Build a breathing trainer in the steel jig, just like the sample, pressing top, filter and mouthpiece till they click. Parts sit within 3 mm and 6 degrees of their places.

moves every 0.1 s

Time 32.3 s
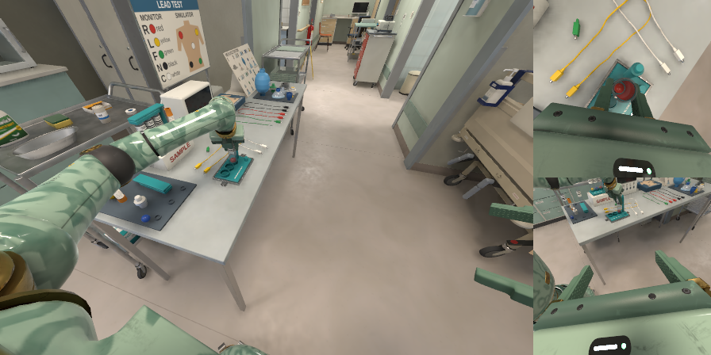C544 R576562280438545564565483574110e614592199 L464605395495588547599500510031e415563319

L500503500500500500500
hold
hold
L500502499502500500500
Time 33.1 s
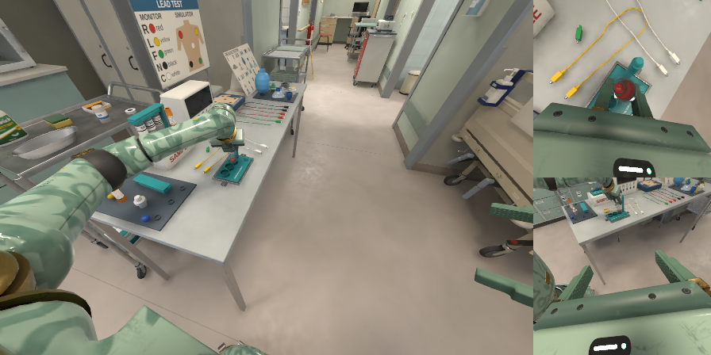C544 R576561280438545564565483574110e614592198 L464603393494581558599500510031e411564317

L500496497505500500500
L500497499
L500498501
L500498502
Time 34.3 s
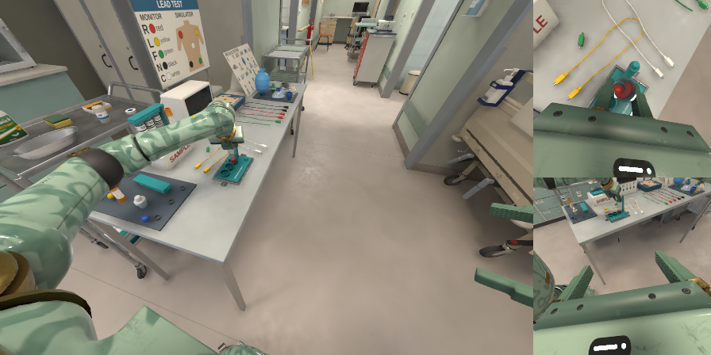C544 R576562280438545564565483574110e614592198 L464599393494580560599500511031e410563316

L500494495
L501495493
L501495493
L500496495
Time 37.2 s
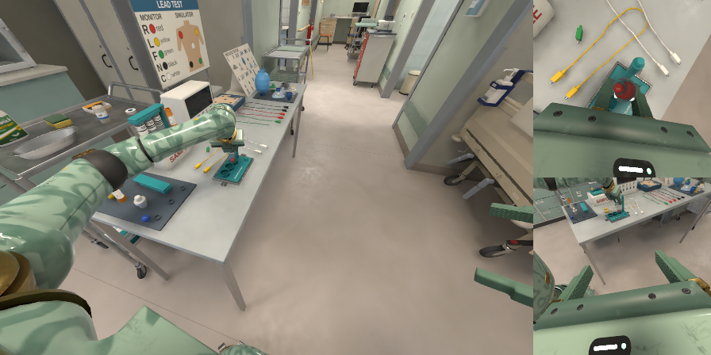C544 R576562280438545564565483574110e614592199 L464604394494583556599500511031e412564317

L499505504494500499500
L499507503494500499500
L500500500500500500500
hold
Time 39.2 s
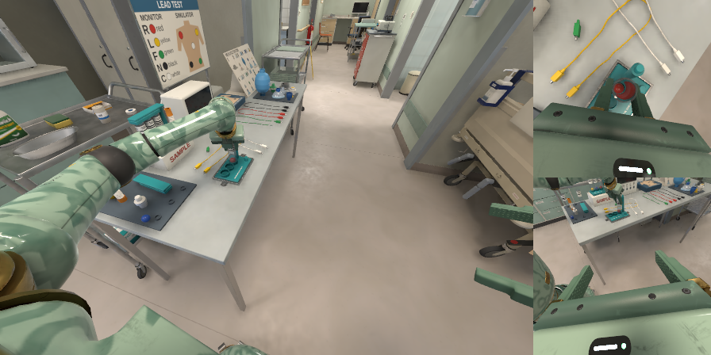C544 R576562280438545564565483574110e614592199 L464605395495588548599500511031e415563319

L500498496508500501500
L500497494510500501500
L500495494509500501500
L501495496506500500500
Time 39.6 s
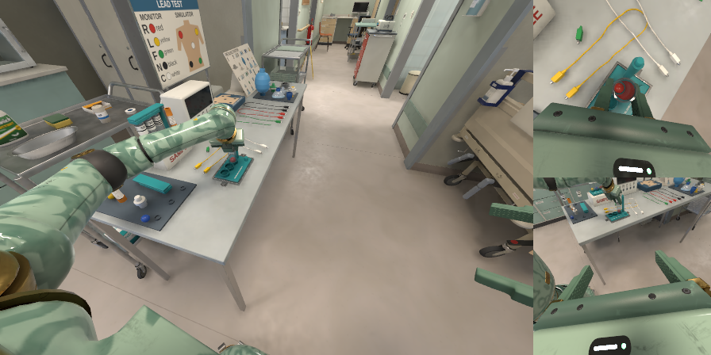C544 R576562280438545564565483574110e614592198 L464603393493581558599501511031e411564316

L500497498503500500500
L500498500
L499498501
L500498502
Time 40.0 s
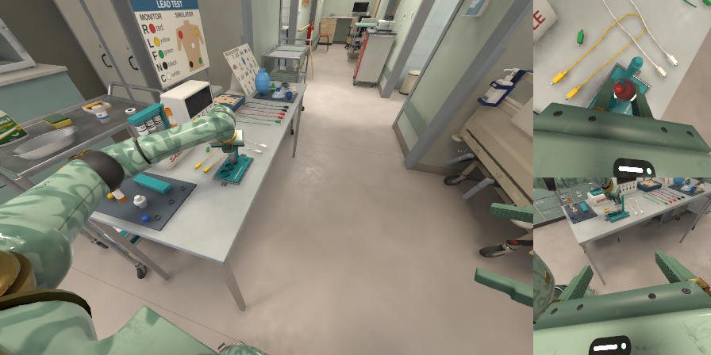C544 R576562280438545564565483574110e614592198 L464602393493579560599500511031e410564316

L500498502
L500497501
L499496500
L500496499
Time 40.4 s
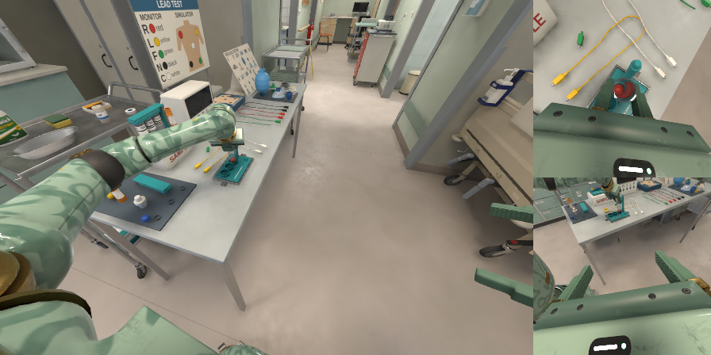C544 R576562280438545564565483574110e614592198 L464602394493579560599500511031e411564316

L500495499
L500494499
L500493498
L500493496
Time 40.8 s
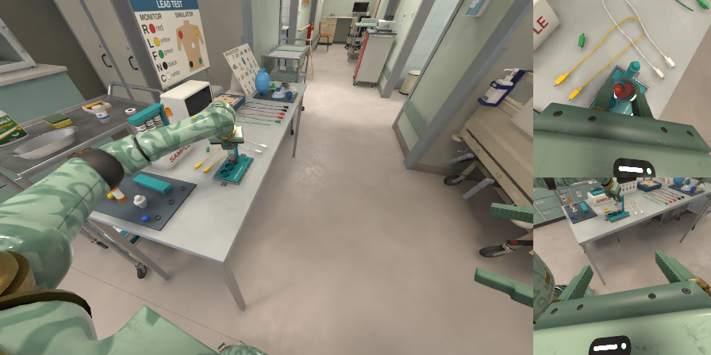C544 R576562280438545564565483574110e614592198 L464599393493579560599500511031e410563316

L501494494
L501495492
L501496492
L500497495
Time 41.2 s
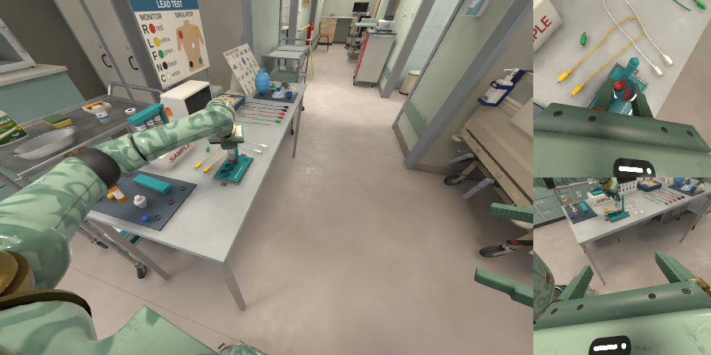C544 R576562280438545564565483574110e614592198 L465597391493579561599500510031e409562316

hold
hold
hold
L500500501
L500502502501500500500
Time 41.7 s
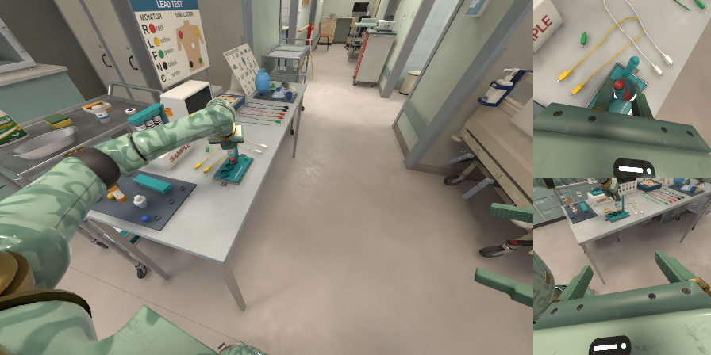C544 R576562280438545564565483574110e614592198 L465597391493579560599500511031e409562316

L500503503502500500500
L500504504
L499504504501500500500
L500504503501500500500
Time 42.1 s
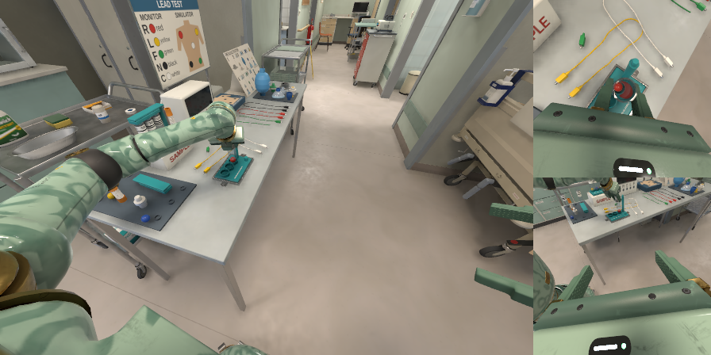C544 R576562280438545564565483574110e614592198 L464599392493578562599500511031e410563316

L500504502
L500505501
L500505501
L500505501
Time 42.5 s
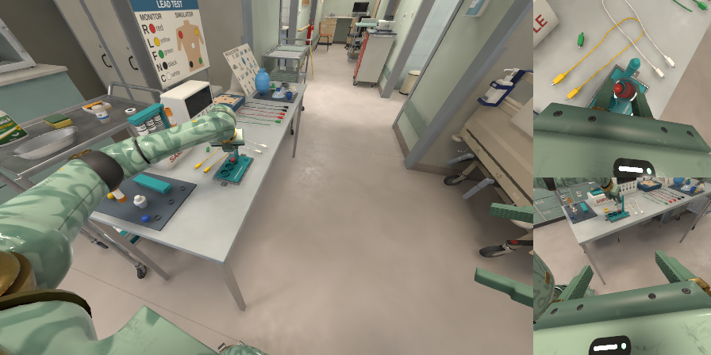C544 R576562280438545564565483574110e614592198 L465601393493578562599500511031e410564316

L500504500
L500503499
L500502498
L500501497
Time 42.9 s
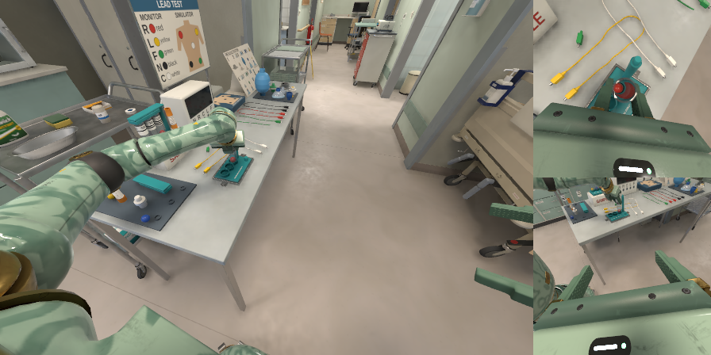C544 R576562280438545564565483574110e614592198 L465603393493578562599500511031e410565316

hold
L500500498
L500501498
L499502499
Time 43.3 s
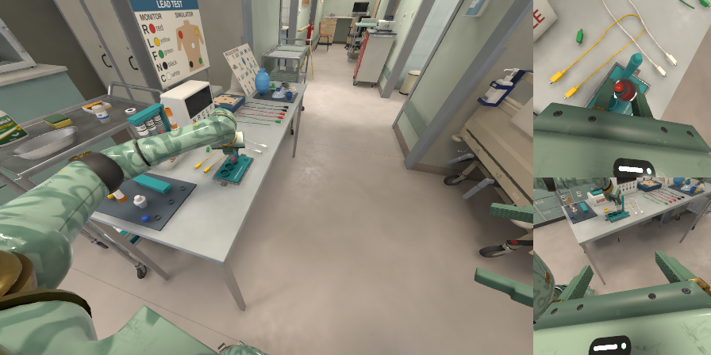C544 R576562280438545564565483574110e614592198 L465603392493578562599500511031e410565315

L499503501497500500500
L499504503494500499500
L499505504492500499500
L499506504493500499500
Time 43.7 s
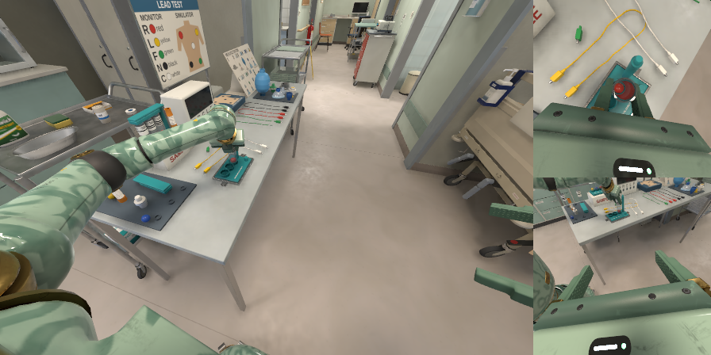C544 R576562280438545564565483574110e614592199 L464604394494582557599500511031e411564317

L499508504494500500500
L500500499501500500500
hold
L500500499502500500500
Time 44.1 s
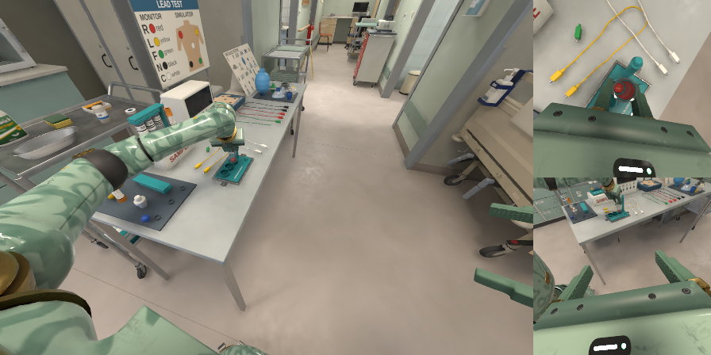C544 R576562280438545564565483574110e614592198 L465603393495583556599499511031e412564317

hold
hold
hold
L499499501
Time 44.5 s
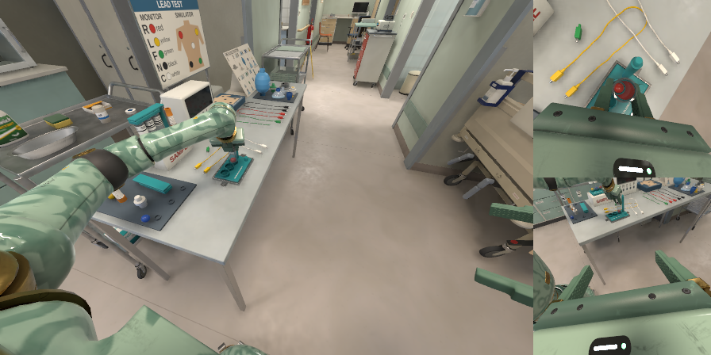C544 R576562280438545564565483574110e614592199 L465604394494583556599500511031e412564317

L499497501
L500495500
L500494499
L500493499
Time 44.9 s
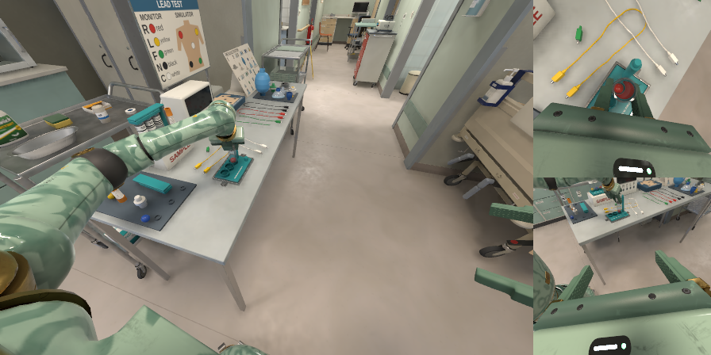C544 R576562280438545564565483574110e614592198 L464602394494583556599500511031e412564317

L500492498
L500491494
L500492491
L499495493
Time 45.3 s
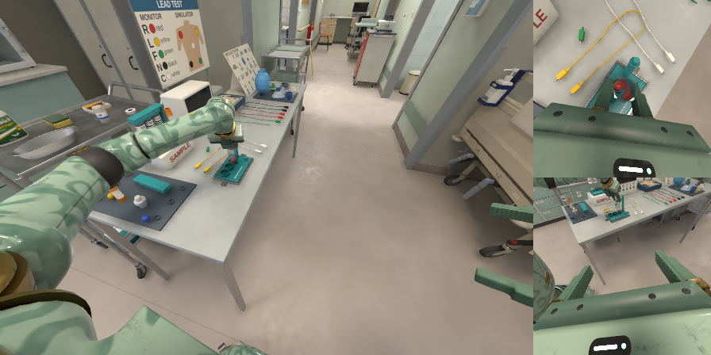C544 R576562280438545564565483574110e614592198 L465599391494583556599500510031e411562317

hold
L500499499
hold
hold
L500502501502500500500
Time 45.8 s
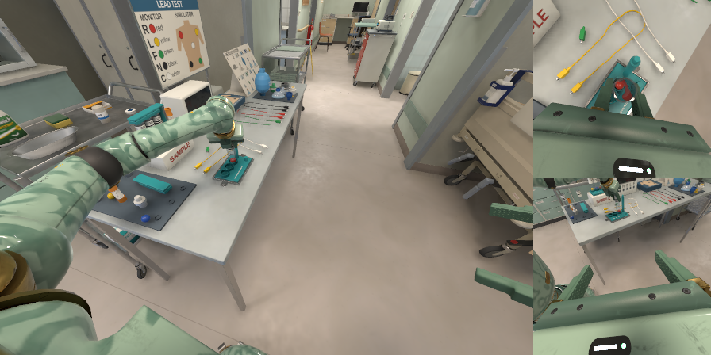C544 R576562280438545564565483574110e614592198 L464598391494583556599500511031e410562317

L501503503504500500500
L501504503505500501500
L500503503505500501500
L500504503505500500500
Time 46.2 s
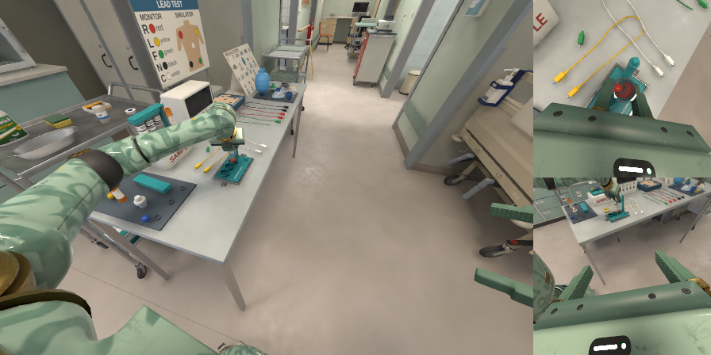C544 R576562280438545564565483574110e614592198 L465600392493579561599500511031e410564316

L499505502
L500506501
L499505501
L500505501
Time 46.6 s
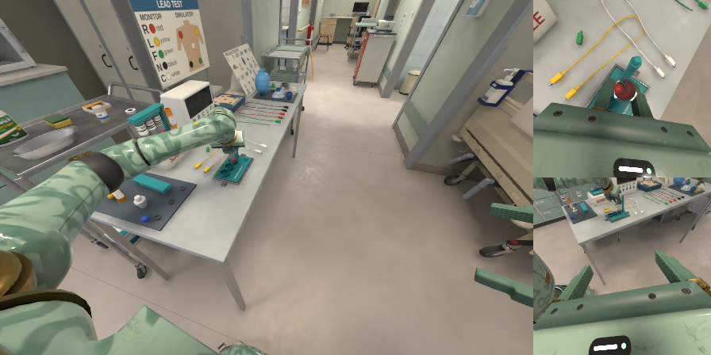C544 R576562280438545564565483574110e614592198 L464603393494578563599500511031e410565316

L500504500
L500503499
L500501498
L500501498
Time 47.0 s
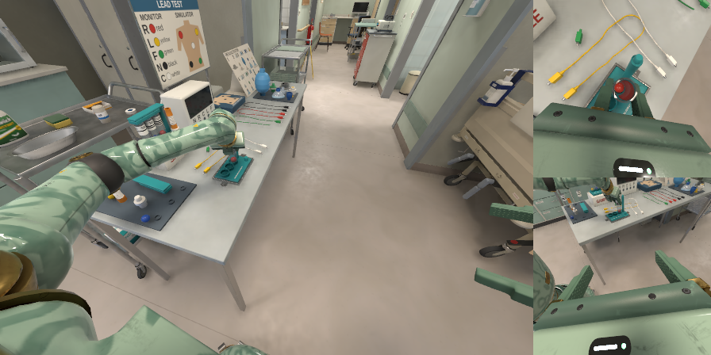C544 R576562280438545564565483574110e614592198 L465604393494578563599499511031e410565315

L500501497
L500502497
L500502498
L500502499498500500500
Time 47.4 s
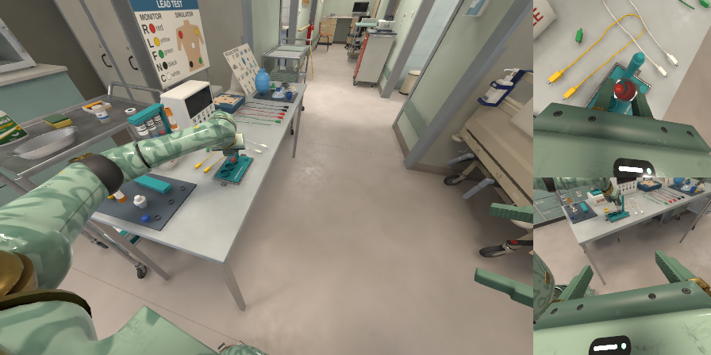C544 R576562280438545564565483574110e614592198 L465605393493577563599500511031e410566315

L500503501495500500500
L500503502493500499500
L500503502493500499500
L500502502493500499500
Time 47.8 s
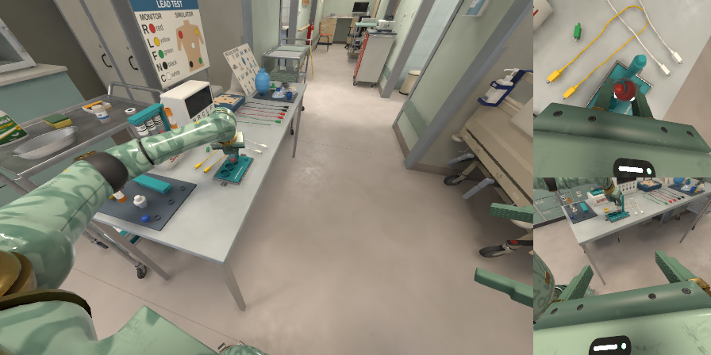C544 R576562280438545564565483574110e614592198 L464606394494582556599500511031e412565316

L500503503493500499500
L500503503493500499500
hold
hold
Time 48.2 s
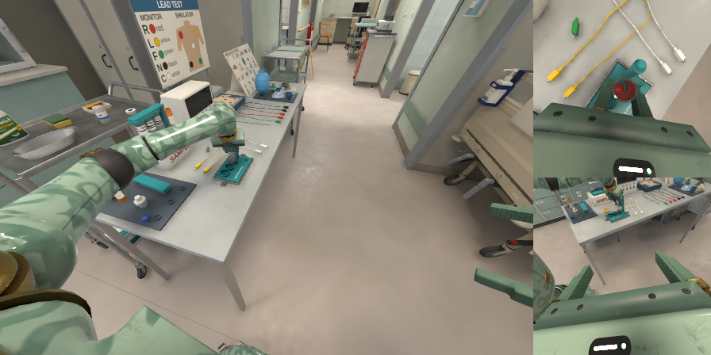C544 R576562280438545564565483574110e614592199 L464607395495586550599500511031e414564318

hold
L500500500
hold
hold
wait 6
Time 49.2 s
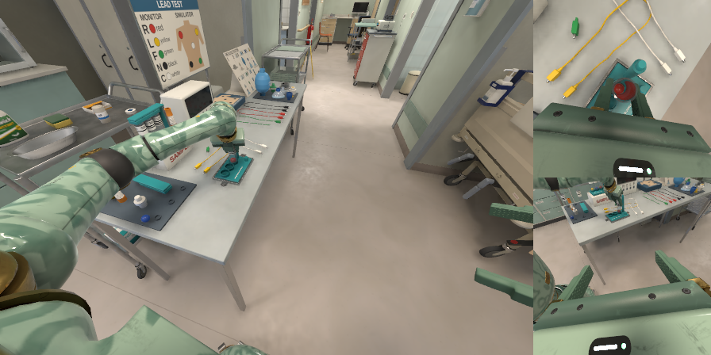C544 R576562280438545564565483574110e614592198 L464607395495586550599500511031e414564318

L500500500500500500510
L500500500500500500508
hold
hold
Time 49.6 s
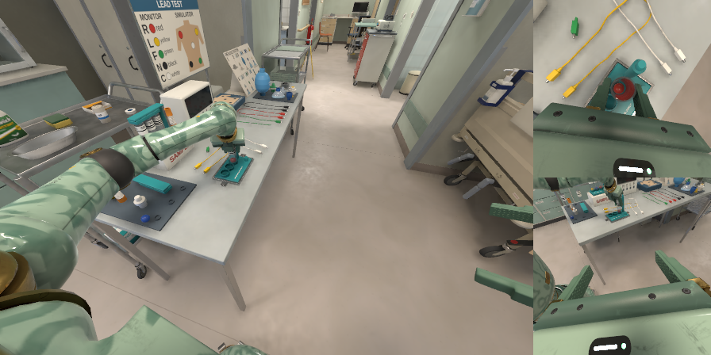C544 R576562280438545564565483574110e614592198 L464607395495587550599500511039e415564318

L500495499
L500490499
L500479497
L499465494
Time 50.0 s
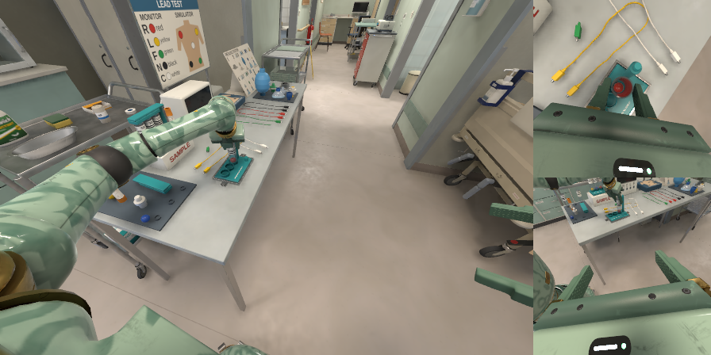C544 R576562280438545564565483574110e614592198 L465601394495586550599500511039e414563318

L498458484500502500500
L495461470500504500500
L492475458499506500500
L489493450499508500500
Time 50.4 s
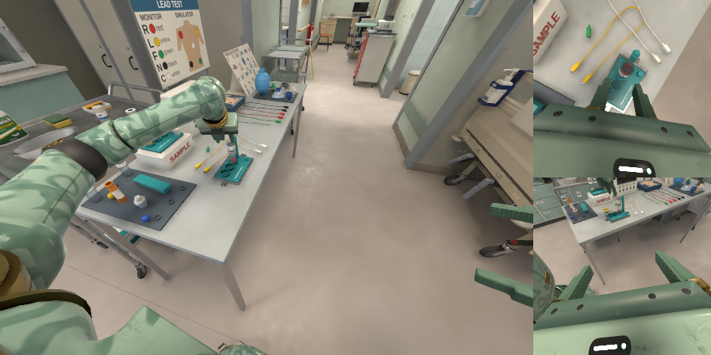C544 R576562280438545564565483574110e614592198 L462587381498586551600500504039e406557316

L485507447499509500500
L479514448499509500500
L472516452499510500500
L465517457498510500500
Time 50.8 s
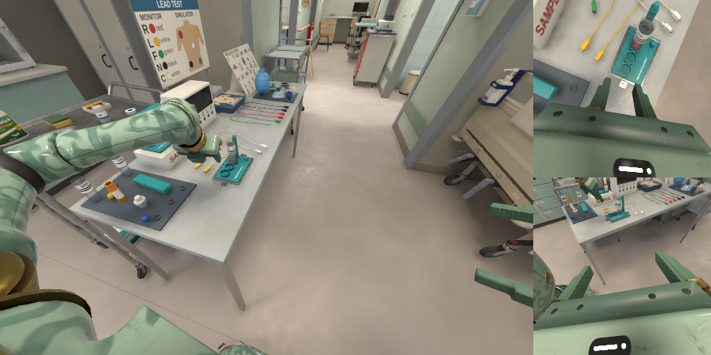C544 R576562280438545564565483574110e614592198 L453592360505586551599500490039e388554303

L459516461498510500500
L456516464499510500500
L455515466499510500497
L455515467499510500497
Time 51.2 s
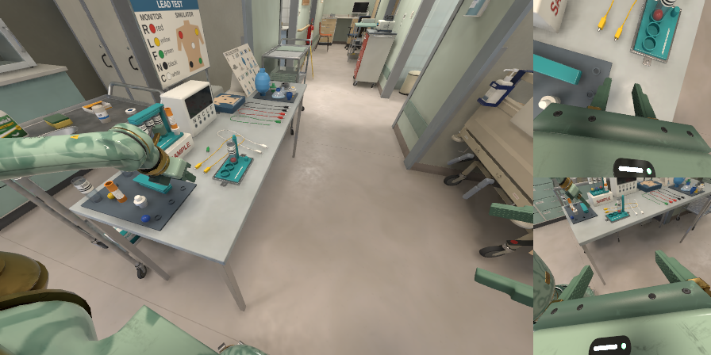C544 R577562280438545564565483574110e614592199 L435599345512586549597500476036e372538281

L455515467499510500500e486455447
L455514467499510500500e493462450
L456514468499510500500e498467455
L459514470499509500500e503470465
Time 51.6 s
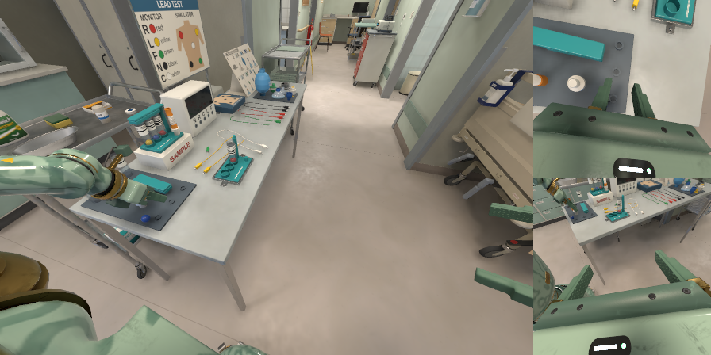C544 R576561280438545564565483574110e614592199 L417605332519586547593500462036e368521260

L467511475500507500500e504476475
L477507482500505500500e504483485
L487504490499503500500e503490494
hold
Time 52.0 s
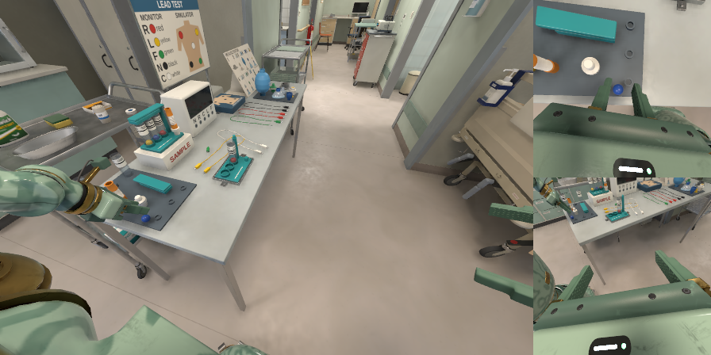C544 R576562280438545564565483574110e614592198 L408608326522587545590500457036e370513252

hold
L500499500
hold
hold
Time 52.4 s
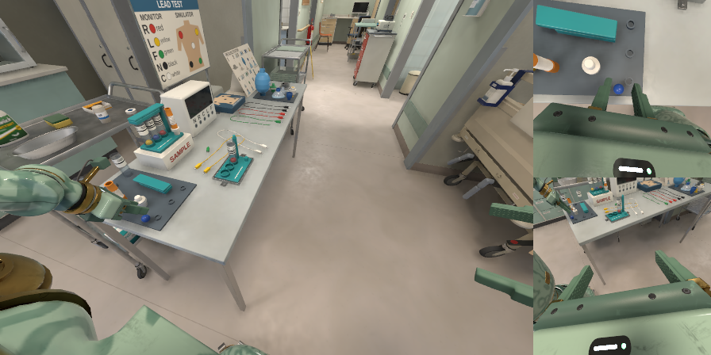C544 R576562280438545564565483574110e614592199 L408608326522587545590500457036e370513252

L500505500
L500512499
L500519499
L499523500
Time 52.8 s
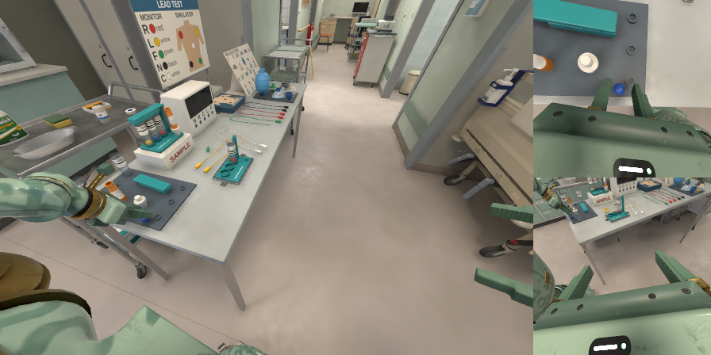C544 R577562280438545564565483574110e614592198 L408614325522587545590500457036e369517254

L499520500
L500514499
L500507499
hold
